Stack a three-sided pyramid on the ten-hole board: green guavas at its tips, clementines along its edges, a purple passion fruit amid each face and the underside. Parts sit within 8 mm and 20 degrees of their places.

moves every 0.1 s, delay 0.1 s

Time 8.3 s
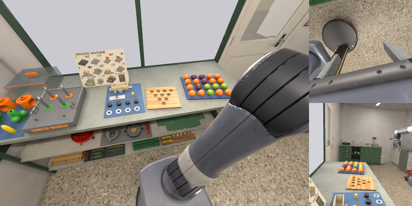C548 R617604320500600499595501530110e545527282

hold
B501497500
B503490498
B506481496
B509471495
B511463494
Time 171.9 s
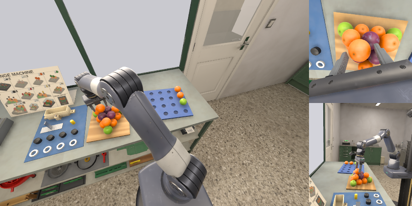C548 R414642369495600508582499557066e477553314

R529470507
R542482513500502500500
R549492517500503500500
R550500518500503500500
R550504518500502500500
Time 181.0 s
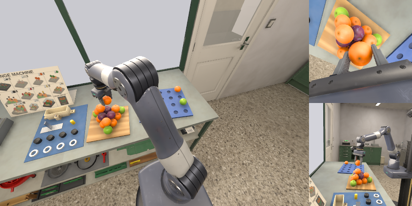C548 R427632372492600504545500589053e488545312

R502511499
R502520499
R502527499
R502526499
R502520499
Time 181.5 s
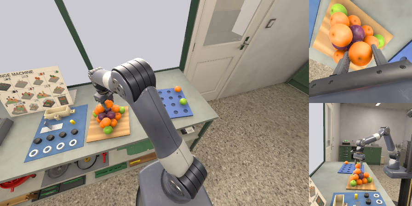C548 R427642371492600504544500590053e487547314

R501511500
R501506500
R501502499500500500513
hold
hold
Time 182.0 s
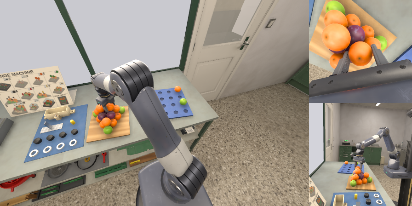C548 R427647372492600504544500590058e485549316

hold
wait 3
R502499500
R503499500
hold
hold
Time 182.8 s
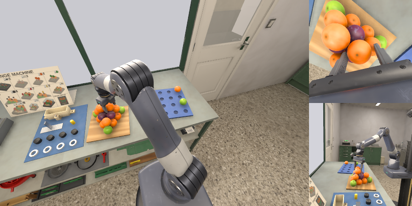C548 R428647372492600504544500590066e485549316

R501499500
hold
R502498500
R502491499
R504483499
R511475503500502501500
R521471508500504501504
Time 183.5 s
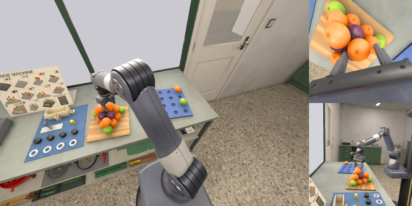C548 R428643372492600504544500590066e486547315

R535479516500507500500
R545491522500509500500
R549500525501510501500
R549504526501510501500
R549507526501510500500
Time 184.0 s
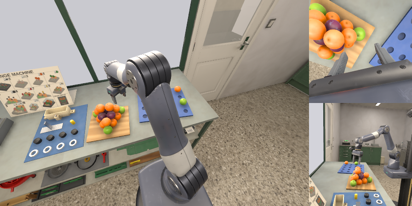C548 R447635381491599506557500582070e498542315

R549508527501511500500
R549508527501511500500
R549508526501510500500
R550508526501510500500
R549508526501511501500
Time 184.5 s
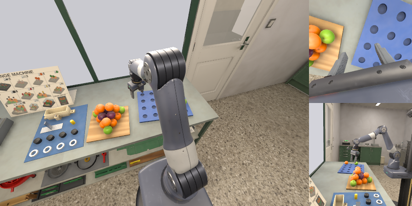C548 R474640396492599509572500570070e508542322

R549508527501511501500
R549508526501510500500
R548508525501510500500
R549507527501511500500
R549508526501511500500
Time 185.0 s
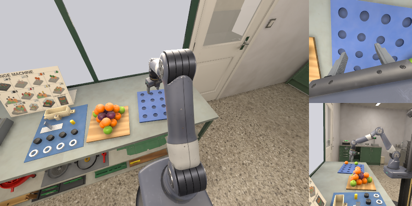C548 R501645411493599511584500554070e518547330

R549508526501511500500
R547507525501510500500
R548508526502510500500
R549508526502510501500
R548509525501510501500
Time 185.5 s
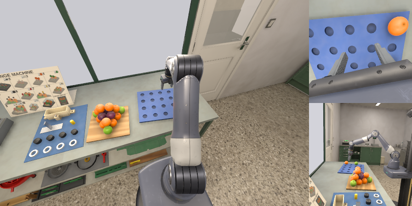C548 R527649426495599514593500536070e529556340

R546510524501510500500
R542511522501510500500
R530510515501507500500
R516509508501504500500
R507504503
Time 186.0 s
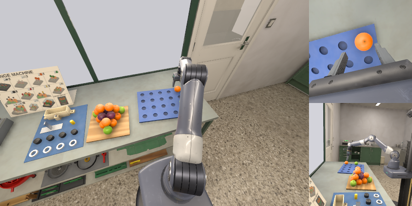C548 R550655438496599516598501519070e540569349

hold
hold
hold
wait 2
R499499499
R498499499
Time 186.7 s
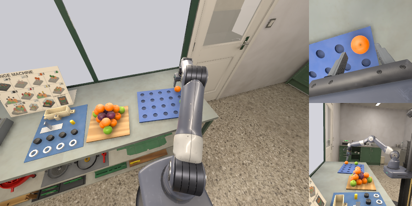C548 R552657439496599517598501518070e541571350

hold
hold
hold
R500507499500500500496
R500515500
R500523502500500499500
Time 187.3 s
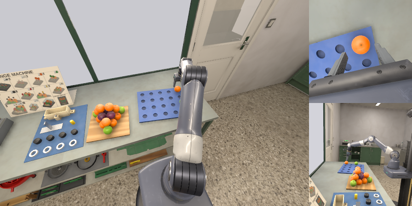C548 R551658439496599517598501518069e540571351

R499526504501500499496
R499521503
R500512501500500500496
R500505500
R500501500500500500496
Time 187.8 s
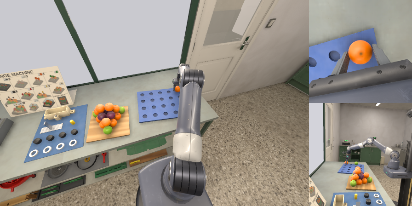C548 R551669441497599517598500518058e540577354

hold
R500499499501500500496
hold
R500498499500500500496
hold
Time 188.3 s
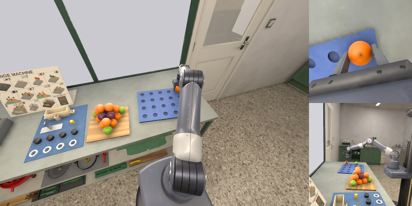C548 R551670441497598517598500518054e540578354

R500499499500500500506
R500498499
R500492499
R499483499
R497469497
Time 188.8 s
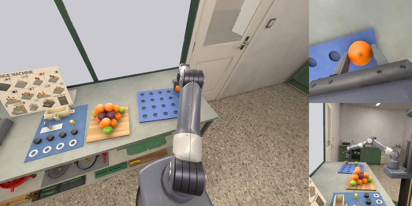C548 R551668441497599517598500518053e540577354

R493457494
R484455488500499500500
R474459482
R465469476499499500500
R459477473498498500500
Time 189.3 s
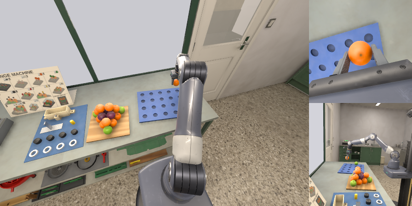C548 R542647435497598517598500518053e536564346

R456486471498498500500
R455491470499498500500
R455493470499498500500
R455493469499498500500
R455493469499498500500
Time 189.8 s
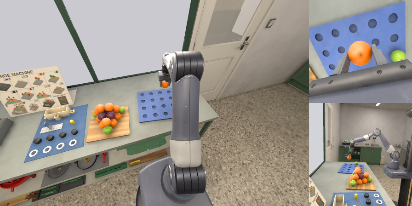C548 R518641420497599515598499522053e525550334

R455493470499498500500
R455493470499498501500
R456493470499498501500
R455493470499498500500
R455493470499498500500
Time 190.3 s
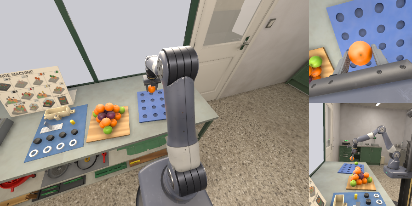C548 R493637403497599513597500526053e515542323

R456493470499498500500
R455493470499498500500
R455494470499498500500
R455494470499498501500
R456493470499498501500
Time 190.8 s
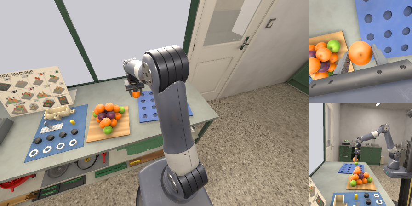C548 R468634387497599512596499529053e506538314

R456493470499498500500
R456493471499498500500
R457494471498498501500
R456494470498498501500
R456494470499498500500
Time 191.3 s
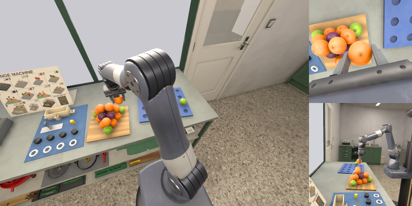C548 R443631371497600509595500533053e498538308

R458496472
R461498474499498500500
R474501482
R486504490
R494503495
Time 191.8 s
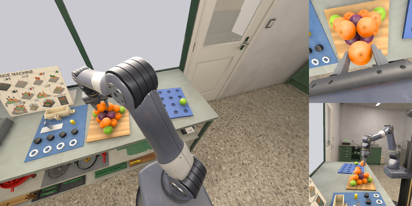C548 R423631358497600508594500535053e488541305

hold
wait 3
R502499500
R503499501
hold
hold
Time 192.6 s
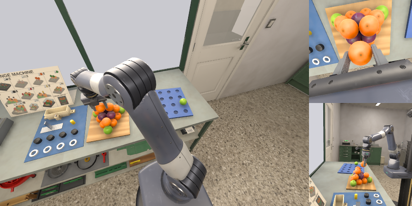C548 R422631358497600508594500535053e487542305

hold
R502507499
R502517498
R502525499500499500500
R502528499
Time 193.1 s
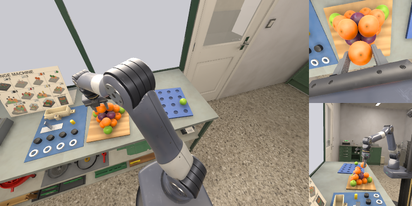C548 R422635358497600508594500535053e486543305

R502523499
R501516499
R501508500
R501503500500500501513
hold
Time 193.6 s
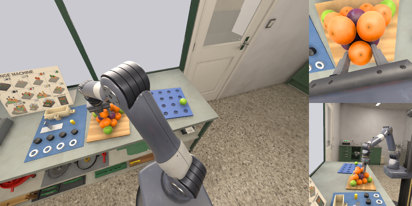C548 R423646358497600508593500536053e483546308

hold
hold
hold
hold
R502493499
R503485499
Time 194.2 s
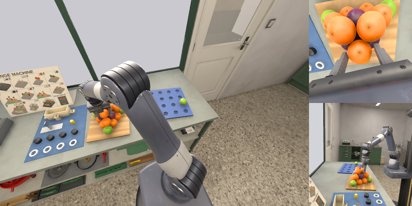C548 R423646358496600508593501536066e483546308

R509475500
R517471502500501500504
R531478507500502500500
R543489512500502500500
R550497515500502499500
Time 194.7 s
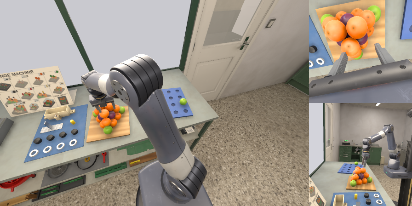C548 R433635360496600508594501535070e490540305

R551502516500503499500
R550506516
R551507516501502500500
R551507516501503500500
R550507516500503500500
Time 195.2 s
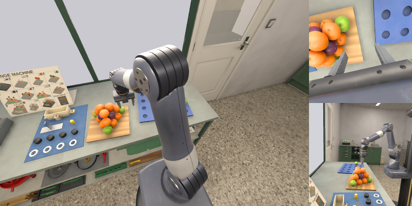C548 R460637369497600509595500530070e503535305

R550507517500502499500
R549507517500502499500
R549507516500503499500
R550507516
R550507516501502500500
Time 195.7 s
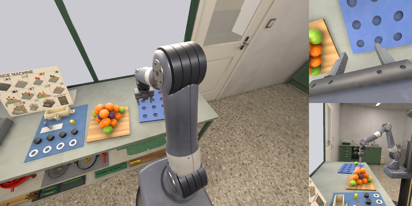C548 R487642378498600508597500526070e513534308

R550507516501503500500
R550507517500503499500
R549507517500502499500
R549507516500502499500
R549507516501503500500
